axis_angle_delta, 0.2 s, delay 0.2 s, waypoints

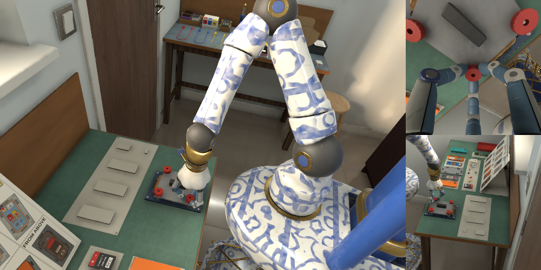R 335 66 50, 0 3 -100, -94 -33 -1, 20, tips 0 -18 146, 17 8 146, -15 9 146. Base. Camera 213 526 737, 18 -72 -66, -93 -35 13

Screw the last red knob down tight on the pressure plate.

position: -0.1 -0.1 -0.1; rotation: -0.02 0.02 -1.00 47.5; gripper: 0.6; thumb: 0.0 1.1 -0.5; index: -1.4 -0.6 -0.7; middle: 1.3 -0.8 -0.7
base: 0.0 0.0 0.0
